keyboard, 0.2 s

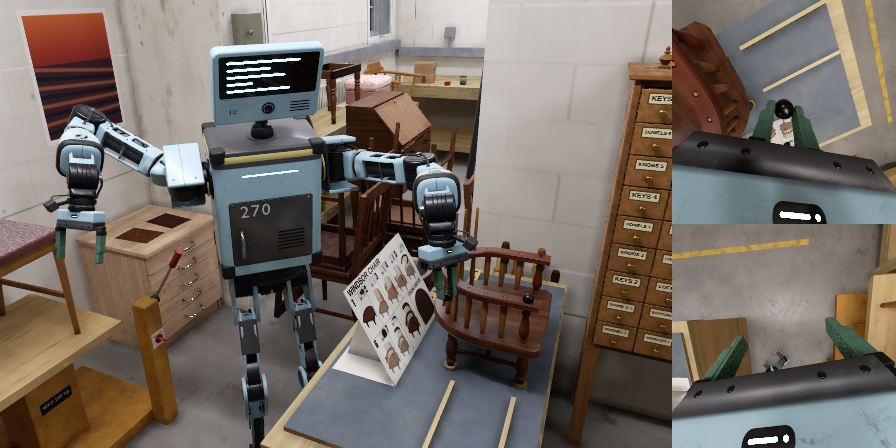R -681 601 1240, -9 94 -33, -96 1 28, 110. L 250 658 1117, 9 98 -20, -90 0 -43, 25. Base. Camera 1755, -1 39 92, 100 2 0

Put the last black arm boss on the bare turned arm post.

L> d37 r9 w13 q3 x25
